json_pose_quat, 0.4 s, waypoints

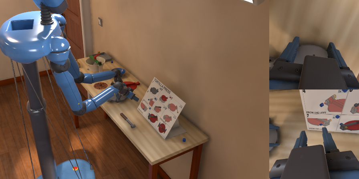R 591 18 159, 63 32 -71, 45 -89 -1, 42. L 544 227 31, 18 -33 -93, -91 -41 -3, 76. Base. Camera 125 -1835 1375, 21 83 -51, 97 -24 1
{"right": {"position": [0.591, 0.018, 0.159], "rotation": [0.092, -0.899, -0.215, -0.371], "gripper": 0.042}, "left": {"position": [0.544, 0.227, 0.031], "rotation": [0.090, 0.824, -0.534, 0.170], "gripper": 0.076}, "base": [0.000, 0.000, 0.000]}

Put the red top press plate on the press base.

{"right": {"position": [0.589, 0.022, 0.160], "rotation": [0.089, -0.899, -0.215, -0.371]}, "left": {"position": [0.537, 0.231, 0.024], "rotation": [0.092, 0.837, -0.520, 0.147], "gripper": 0.074}, "base": [-0.001, 0.001, 0.004]}
